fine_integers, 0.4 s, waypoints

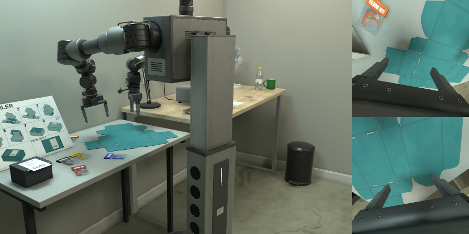R 558 -61 127, 0 1 -100, 95 -31 0, 110. L 562 193 137, -7 -14 -99, -24 -96 16, 110. Base. Camera -986 1016 568, 71 -66 -25, -68 -74 0
55776,-6137,12713,-25394,-18411,-27,11000,56154,19308,13691,29648,-3757,-754,11000,0,0,0

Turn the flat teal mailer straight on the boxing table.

55754,-6147,12680,-25393,-18411,-24,11000,57409,18360,12782,30461,-4847,-211,11000,18,1,-5
